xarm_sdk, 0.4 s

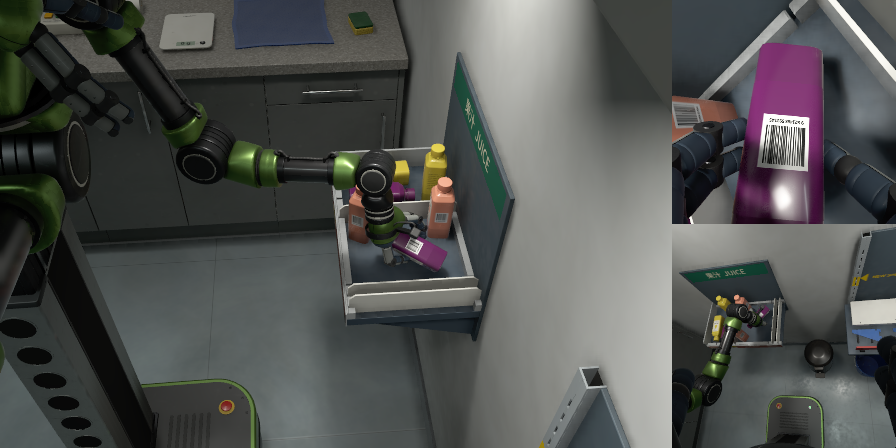R 219 -250 1704, 63 20 -75, 11 -98 -17, 126, tips 0 -75 146, 12 74 147, -12 74 147. L 646 85 998, 55 19 -81, -53 -68 -51, 44, tips 0 30 144, 12 -31 146, -12 -31 146. Base. Camera 400 -858 2090, 6 68 -73, 100 -9 0
right.set_servo_cartesian([218.6, -249.8, 1703.8, -167.1, -39.8, -1.7])
right.set_gripper_position(850)
right.move_thumb(0.0, -74.8, 145.6)
right.move_index(11.5, 73.6, 146.7)
right.move_middle(-11.5, 73.6, 146.7)
left.set_servo_cartesian([645.6, 85.4, 998.3, -147.8, -16.0, -47.7])
left.set_gripper_position(298)
left.move_thumb(0.0, 30.1, 144.2)
left.move_index(11.5, -31.2, 146.2)
left.move_middle(-11.5, -31.2, 146.1)
base.move(0.0, 0.0, 0.0)

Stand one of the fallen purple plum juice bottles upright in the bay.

right.set_servo_cartesian([218.2, -249.8, 1703.8, -167.2, -39.9, -1.7])
left.set_servo_cartesian([654.4, 85.7, 1008.4, -143.2, -1.2, -61.8])
left.set_gripper_position(199)
left.move_thumb(0.0, 5.8, 135.9)
left.move_index(11.5, -9.6, 140.2)
left.move_middle(-11.5, -9.7, 140.2)
